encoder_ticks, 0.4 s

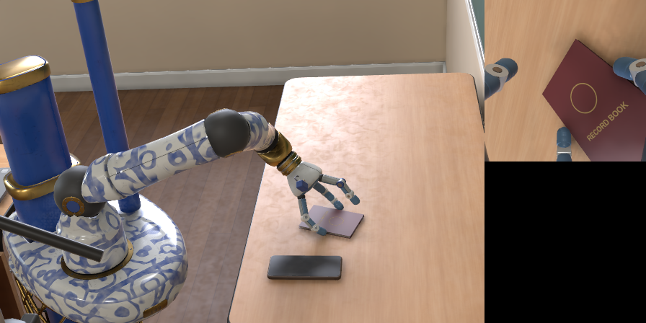R joints -46 67 59 104 -114 80 -52, 240 541 34, 64 32 -70, -62 -32 -72, 105, tips 0 -61 146, 53 30 146, -53 29 146. Torso joints 464. Camera 1457 -483 1147, -72 46 -51, 59 80 -11
1529,2808,2719,3232,749,2958,1451,105,0,-61,146,53,30,146,-53,29,146,464

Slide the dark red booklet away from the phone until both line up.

1561,2786,2738,3341,684,2906,1424,106,0,-60,146,51,33,147,-51,33,146,463
